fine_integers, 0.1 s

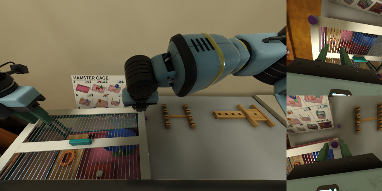R 432 13 1034, 34 3 -94, 9 -100 0, 38. L 338 330 1082, 0 0 -100, 0 -100 0, 38. Base. Head 0 45. Camera 177 0 1353, 71 0 -71, 0 -100 0
43178,1314,103405,-30708,-1395,-5490,3782,33810,32994,108238,-31373,53,18,3769,0,0,0,6,7868

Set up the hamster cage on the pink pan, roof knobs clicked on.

43587,1174,106860,-30787,-1688,-5215,4869,33794,32998,108228,-31373,51,16,3769,0,0,0,-14,7872
